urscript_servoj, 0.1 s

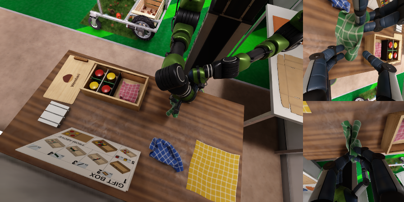R joints -3 8 94 43 -107 110, 463 -125 238, -23 0 -97, 0 -100 0, 0, tips 0 -6 146, 12 8 147, -12 6 148. L joints -42 -13 101 52 -33 97, 395 -122 208, 43 -38 -82, 0 -91 42, 44, tips 0 31 146, 12 -30 147, -12 -30 147. Torso joints 843. Base. Camera 776 -191 813, -41 -8 -91, -34 94 7
servoj([-0.0593, 0.1464, 1.6418, 0.7521, -1.8737, 1.9175]) # right
rq_move(255) # right
set_thumb([0.000, -0.006, 0.146]) # right
set_index([0.012, 0.008, 0.147]) # right
set_middle([-0.012, 0.006, 0.148]) # right
servoj([-0.7294, -0.2310, 1.7703, 0.9126, -0.5809, 1.6965]) # left
rq_move(166) # left
set_thumb([0.000, 0.031, 0.146]) # left
set_index([0.012, -0.030, 0.147]) # left
set_middle([-0.012, -0.030, 0.147]) # left
set_torso([0.843])
set_base([0.000, 0.000, 0.0000])

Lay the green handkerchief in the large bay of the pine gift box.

set_thumb([0.000, 0.004, 0.142]) # right
set_index([0.012, 0.000, 0.144]) # right
set_middle([-0.012, -0.004, 0.143]) # right
servoj([-0.6643, -0.2560, 1.6965, 1.3826, -0.5545, 1.2854]) # left
set_base([0.000, 0.000, 0.0003])
